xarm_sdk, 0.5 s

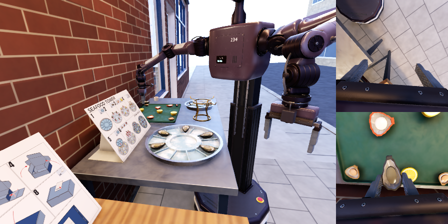R 224 -750 82, -1 0 -100, 67 75 -1, 44. L 380 388 197, 0 0 -100, 0 100 0, 110. Base. Camera 973 535 482, -59 -74 -33, -77 63 -5
right.set_servo_cartesian([224.5, -750.2, 82.3, -179.7, -0.1, 138.3])
right.set_gripper_position(338)
left.set_servo_cartesian([380.5, 387.9, 197.2, 180.0, -0.1, 180.0])
left.set_gripper_position(850)
base.move(0.0, 0.0, 0.0)

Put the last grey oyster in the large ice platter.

right.set_servo_cartesian([269.5, -631.6, 83.6, -179.8, -0.2, 150.4])
right.set_gripper_position(292)
left.set_servo_cartesian([380.0, 388.4, 197.2, 180.1, -0.1, 180.0])
base.move(0.1, 0.1, 0.0)
